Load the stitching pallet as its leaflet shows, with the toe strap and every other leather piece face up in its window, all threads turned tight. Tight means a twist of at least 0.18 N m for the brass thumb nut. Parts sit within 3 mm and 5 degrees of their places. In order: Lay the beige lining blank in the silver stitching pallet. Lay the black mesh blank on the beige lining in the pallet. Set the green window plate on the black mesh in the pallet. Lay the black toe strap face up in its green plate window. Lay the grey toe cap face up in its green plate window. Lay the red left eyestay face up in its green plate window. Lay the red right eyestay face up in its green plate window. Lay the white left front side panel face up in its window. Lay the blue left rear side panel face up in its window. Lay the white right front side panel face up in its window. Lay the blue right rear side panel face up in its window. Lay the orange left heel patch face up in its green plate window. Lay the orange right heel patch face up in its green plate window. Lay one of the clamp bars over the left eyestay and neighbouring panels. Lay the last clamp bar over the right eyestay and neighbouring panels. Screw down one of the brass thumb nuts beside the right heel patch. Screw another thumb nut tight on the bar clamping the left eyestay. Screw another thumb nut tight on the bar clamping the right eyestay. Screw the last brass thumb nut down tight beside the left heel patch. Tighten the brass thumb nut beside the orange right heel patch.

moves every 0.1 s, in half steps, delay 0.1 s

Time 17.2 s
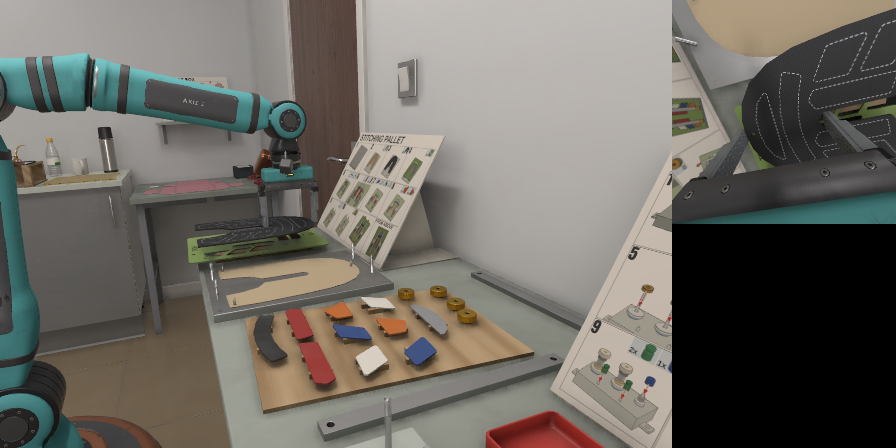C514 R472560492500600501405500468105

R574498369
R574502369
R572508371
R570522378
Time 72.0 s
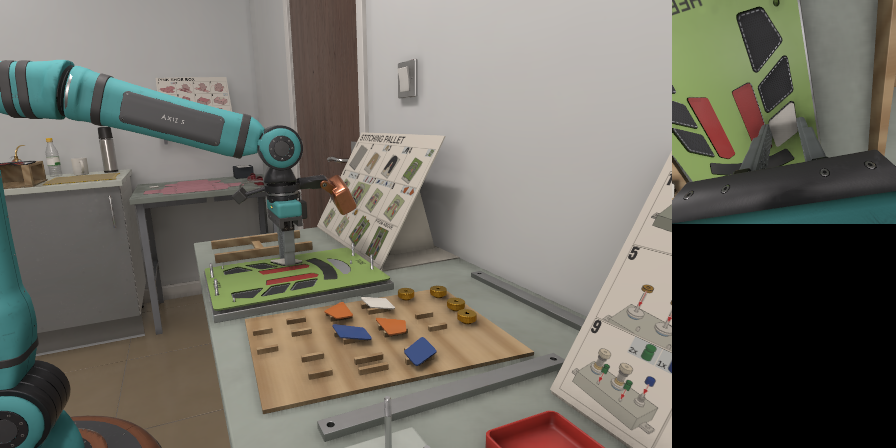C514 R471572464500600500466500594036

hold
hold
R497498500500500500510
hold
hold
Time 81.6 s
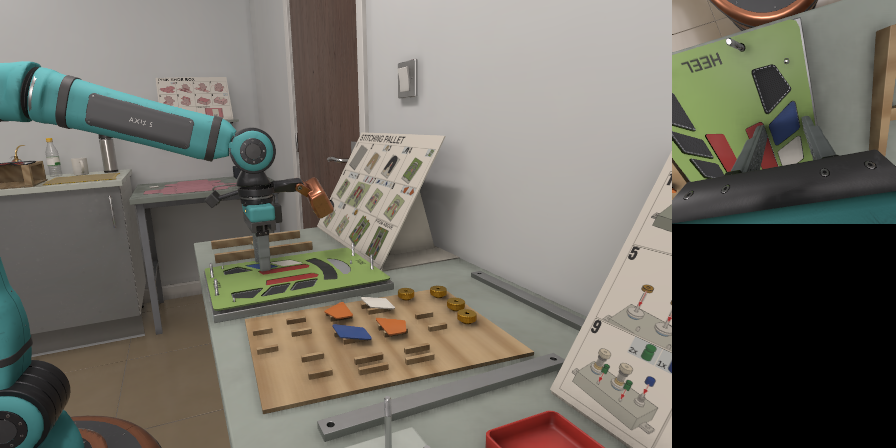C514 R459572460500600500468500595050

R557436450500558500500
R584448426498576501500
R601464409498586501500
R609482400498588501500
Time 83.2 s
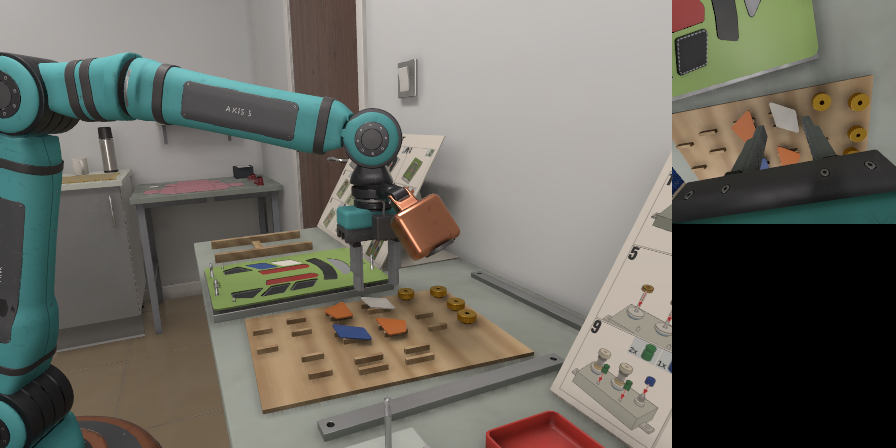C514 R513568412500600500596500530050

R499500498500502500500
hold
hold
R498496501
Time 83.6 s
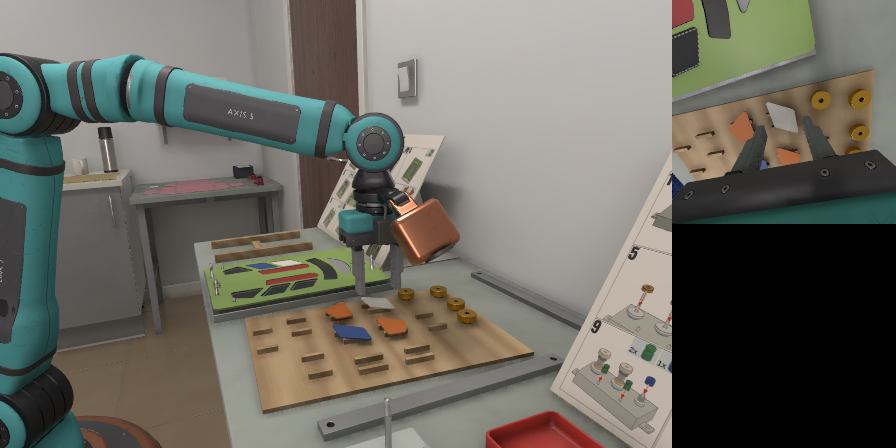C514 R513569411500600500596500528050

R497502503
R497514503
R497524503
R497528503
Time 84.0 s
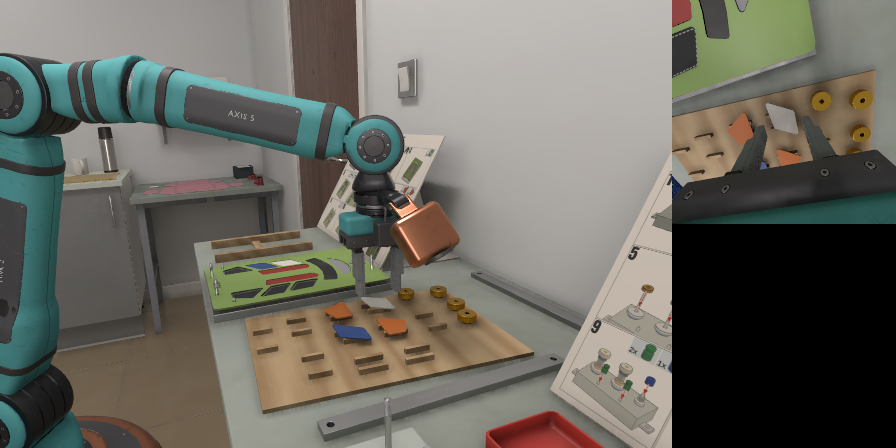C514 R513570412500600500596500528050

R497522500
R497514500
R497506500
hold
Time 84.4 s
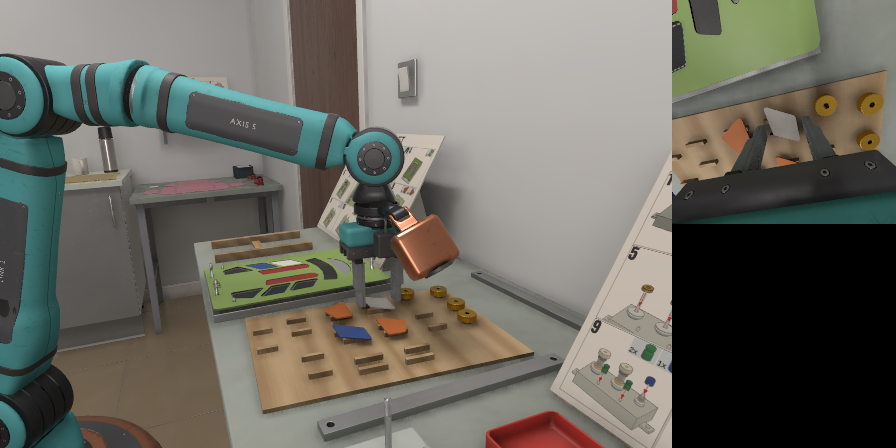C514 R513574412500600500596500528050

hold
hold
hold
R497496500
hold
R497498500
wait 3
R498496501
hold
R498498501
R497500500
hold
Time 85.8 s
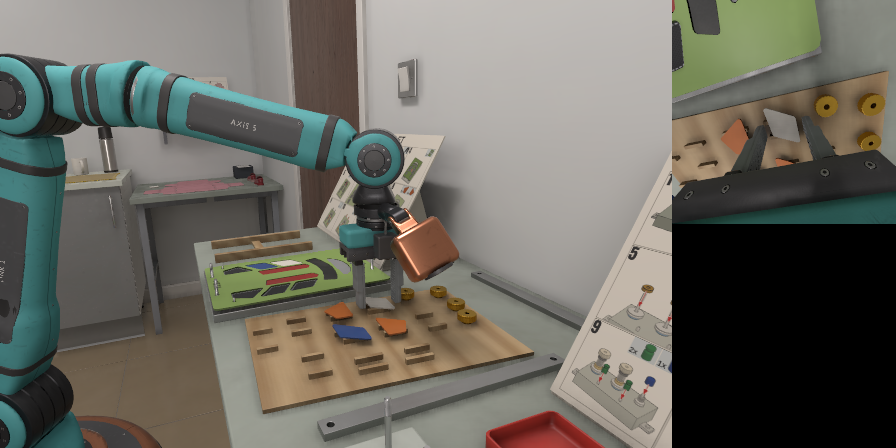C514 R513575412500600500596500528050

hold
R497498500500500500483
hold
hold
hold
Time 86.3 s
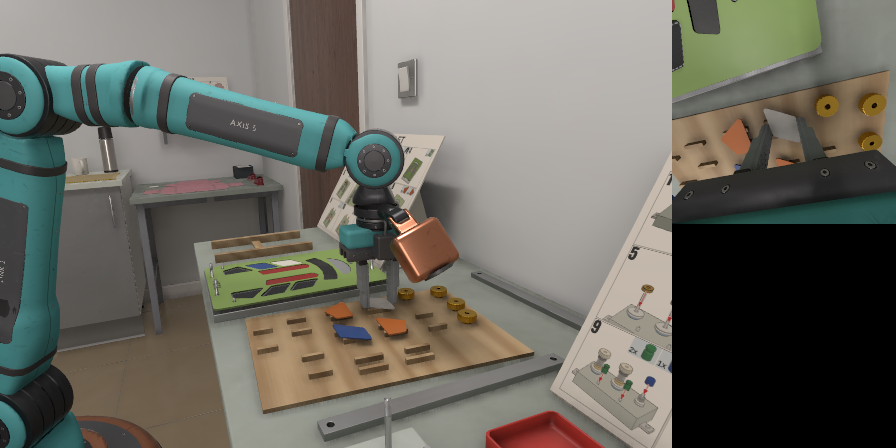C514 R513575412500600500596500528036

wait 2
R498494501
R496486501500494500500
R489458506499468498500
R477432513499438498500
R456424528499412498500
R436434542500398500500
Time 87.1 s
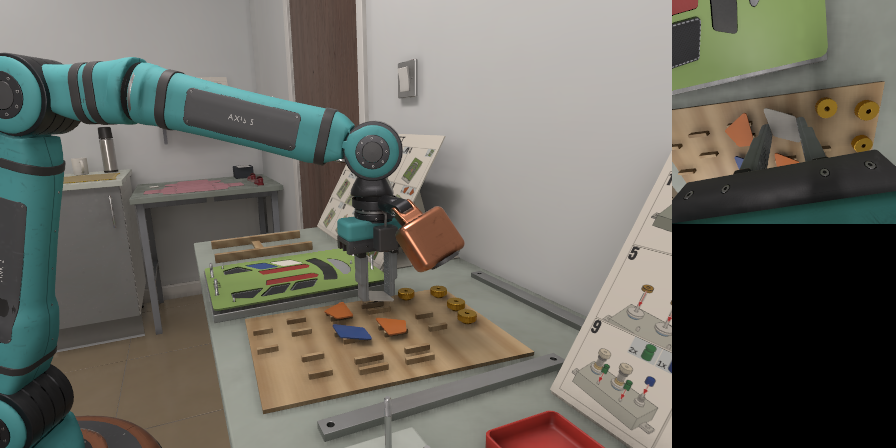C514 R512570412500600500591500541036

R419456553500392500500
R409472559501390502500
R405490560501388502500
R405502560501388502500
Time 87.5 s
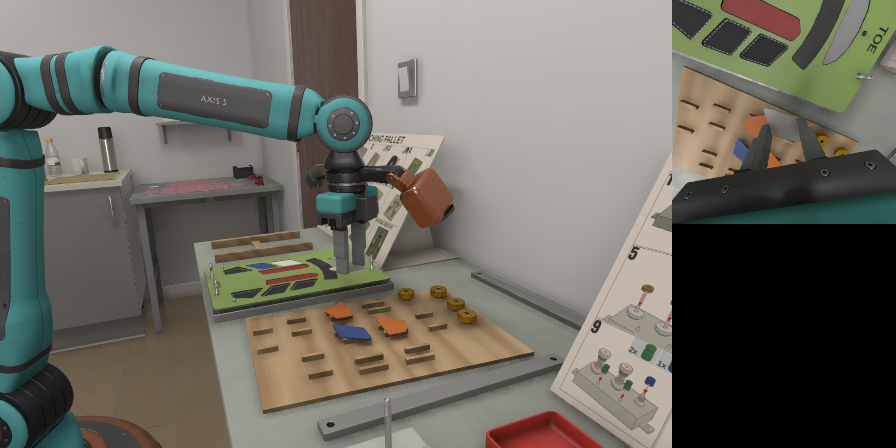C514 R501562420500600499552501585036

R409518559503390500500
R419530553503396500500
R441538538502416499500
R464538522500442500500
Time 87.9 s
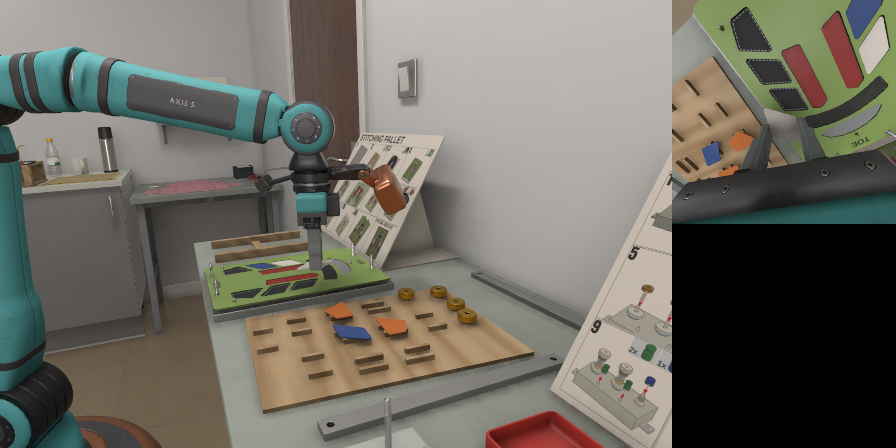C514 R487564430500600500492500600036

R482526510500468500500
hold
R496502501
hold
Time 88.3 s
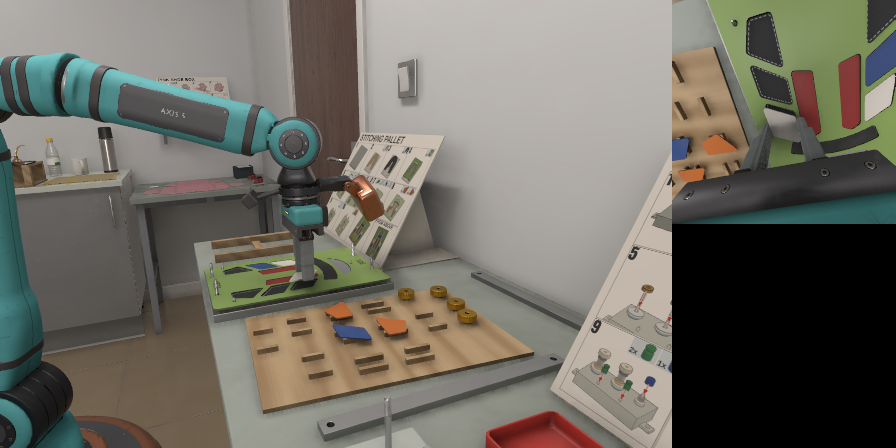C514 R482569432500600500467500594036

hold
R498506501500498500500
R498514501
R498516501
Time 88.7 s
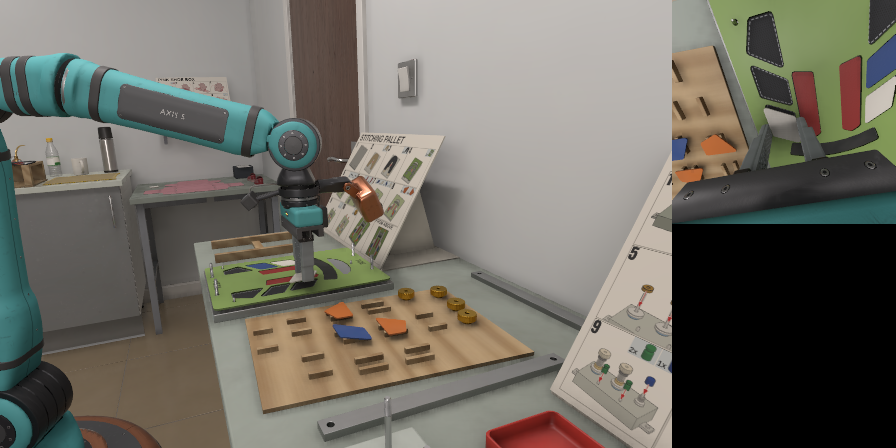C514 R482570433500600500466500594036

R498514501
R498508501
R498506501
hold
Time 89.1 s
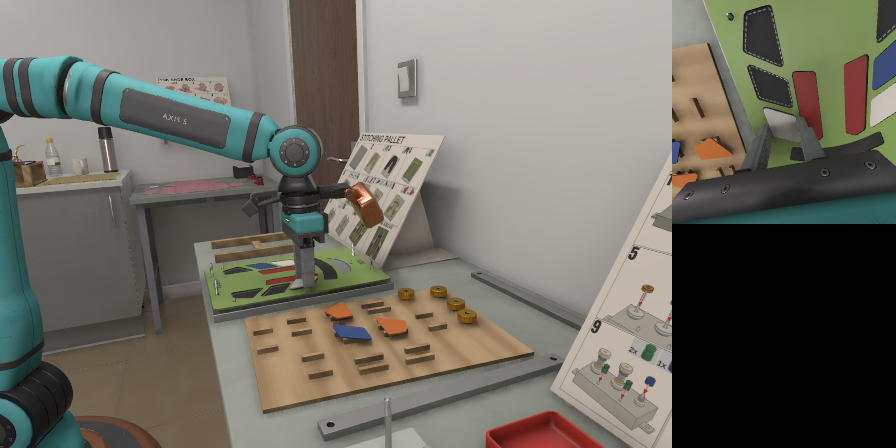C514 R482572433500600500465500594036

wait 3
R497496500
R496494498
R496496498
hold
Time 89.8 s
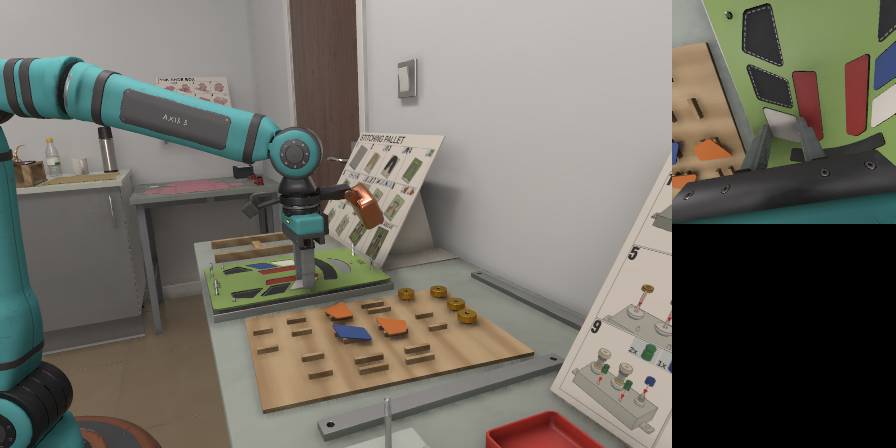C514 R482573433500600500465500594036

hold
hold
R498498501500500500510
hold
hold
